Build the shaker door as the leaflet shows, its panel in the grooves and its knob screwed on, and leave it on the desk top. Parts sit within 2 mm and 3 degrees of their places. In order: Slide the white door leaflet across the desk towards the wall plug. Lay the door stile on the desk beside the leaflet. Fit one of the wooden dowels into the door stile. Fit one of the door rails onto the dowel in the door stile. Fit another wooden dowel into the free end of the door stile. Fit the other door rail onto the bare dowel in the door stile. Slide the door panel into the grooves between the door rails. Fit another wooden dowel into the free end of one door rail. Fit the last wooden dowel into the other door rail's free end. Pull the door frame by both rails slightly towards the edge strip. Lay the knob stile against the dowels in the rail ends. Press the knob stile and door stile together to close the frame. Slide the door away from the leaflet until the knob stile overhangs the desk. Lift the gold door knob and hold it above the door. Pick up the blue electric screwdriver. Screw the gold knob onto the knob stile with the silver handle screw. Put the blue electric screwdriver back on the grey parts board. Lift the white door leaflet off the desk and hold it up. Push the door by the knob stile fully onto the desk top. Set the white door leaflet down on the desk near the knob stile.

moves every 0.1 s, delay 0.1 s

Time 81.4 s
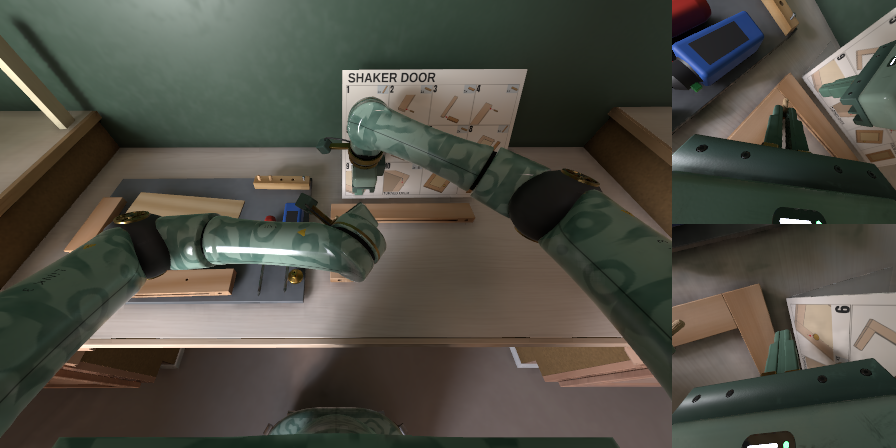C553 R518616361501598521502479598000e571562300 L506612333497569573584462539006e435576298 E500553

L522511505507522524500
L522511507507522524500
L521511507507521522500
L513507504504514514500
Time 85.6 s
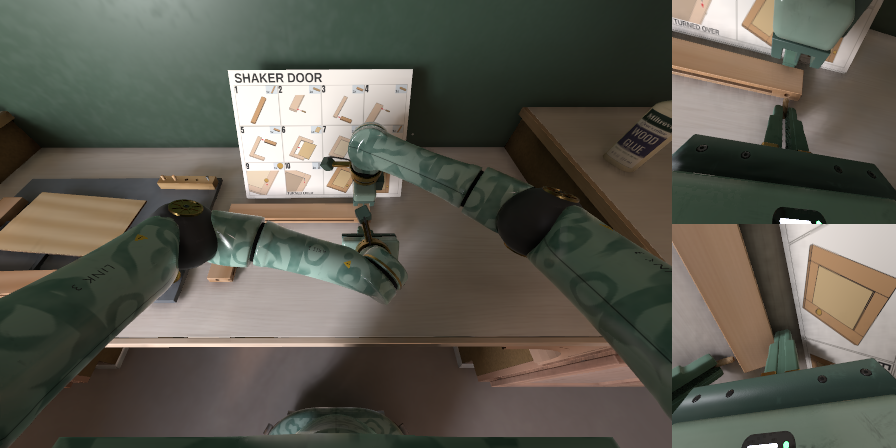C553 R520628362501598521502479598000e569567299 L520627339501557582600500498006e451571299 E500553

L501499508
hold
hold
hold
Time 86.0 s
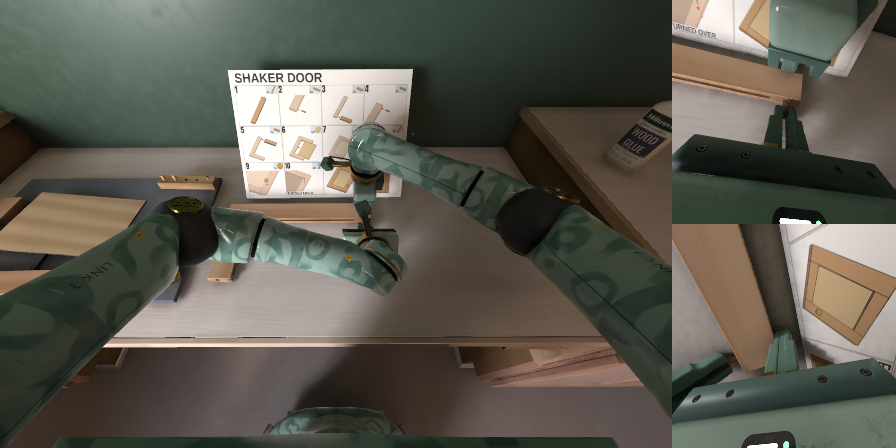C553 R520628362501598521502479598000e569567299 L520627342501558582600500498006e451571300 E500553

L500499504
L500499506
hold
L499498504501500500510
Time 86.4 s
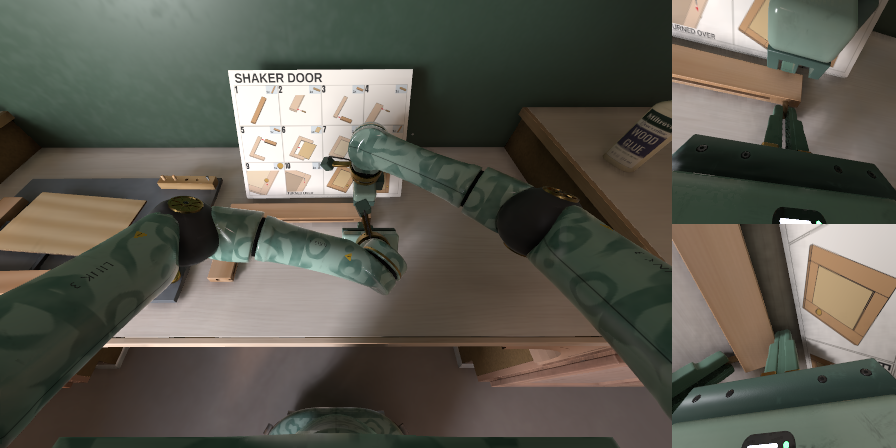C553 R520628362501598521502479598000e569568299 L520627342501558582600500498006e451570300 E500553

L499498504501500500509
hold
hold
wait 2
L501501499
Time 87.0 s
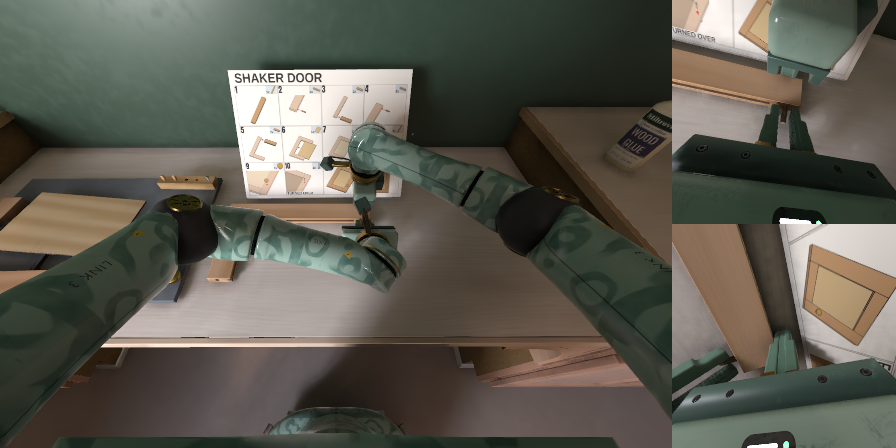C553 R520628362501598521502479598000e569567298 L520626343501557582600500498015e451570300 E500553

L501501491
L500501484
L499501487
L500500495
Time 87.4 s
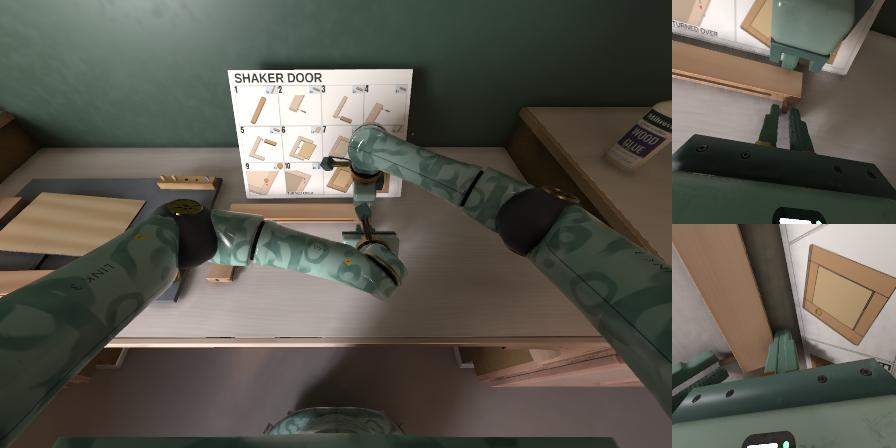C553 R520628362501598521502479598000e569568299 L520626339502557582600500498015e451572299 E500553

hold
hold
L500500501500500500485
hold
L500500500
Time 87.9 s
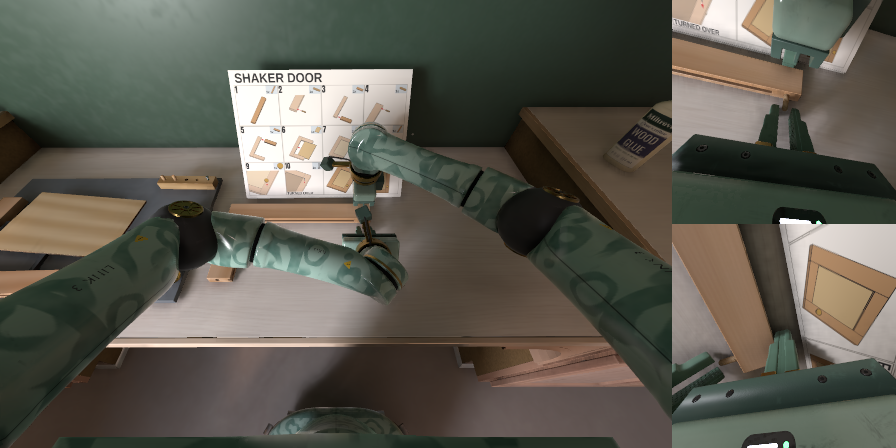C553 R520628362501598521502479598000e569568299 L520626339501557582600500498014e451572299 E500553

hold
L500500501
L500500507
L500500512
L500500514e502492503
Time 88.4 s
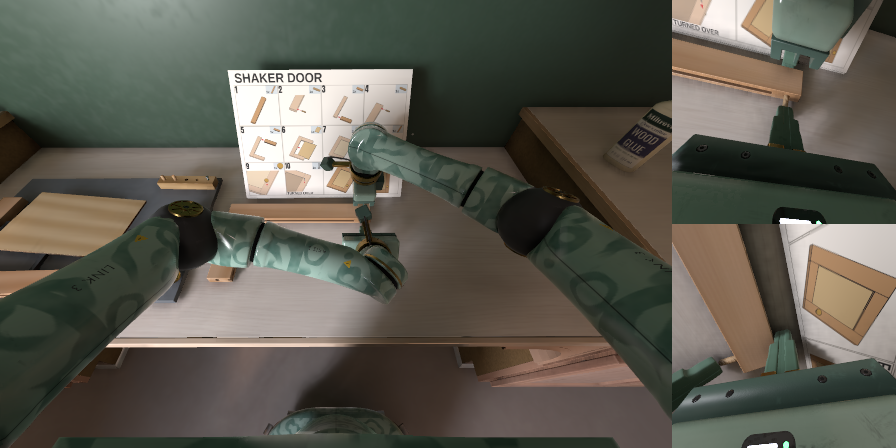C553 R520628362501598521502479598000e569568299 L520626339501557582600500498000e451572299 E500553

L499501517
R500505499 L499501519
R500505497 L499501519
L498501517
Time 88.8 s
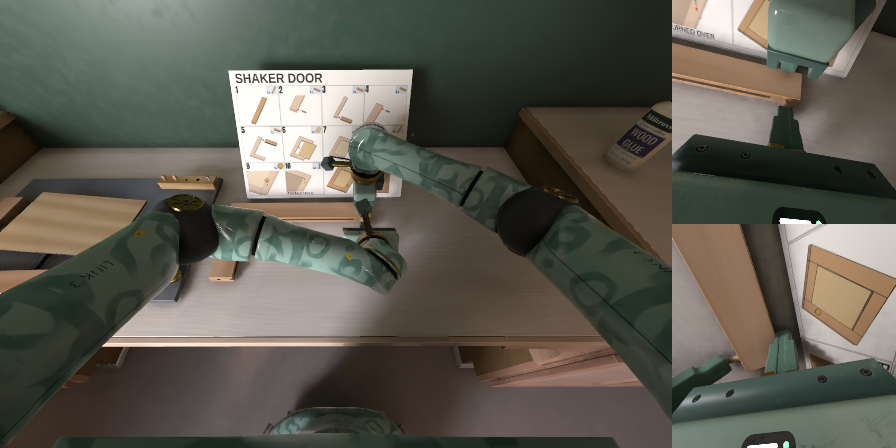C553 R520629363501598521502479598000e569568299 L520627343502558581600500498000e452570301 E500553

R500505495
hold
hold
R500505498 L499500502
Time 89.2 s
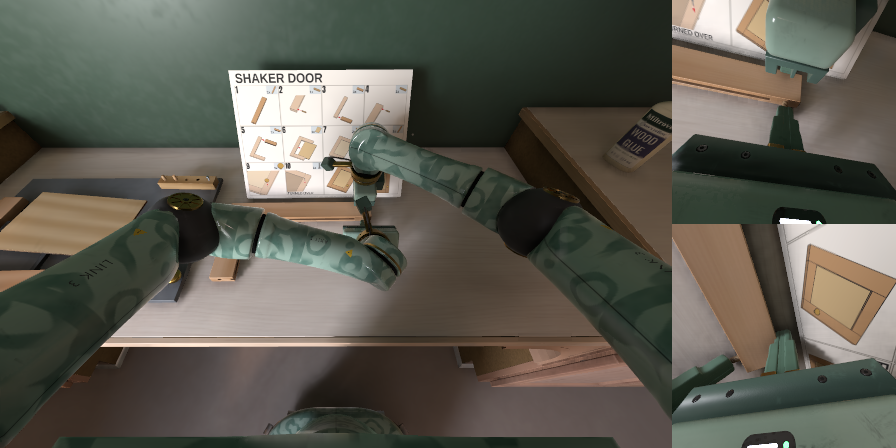C553 R520628363501598522502478598000e569568299 L521626343502559581600500498000e452569301 E500553

R500505501 L500498492
R501505502 L501500490
R501502502 L501497494
R501491502 L499482499
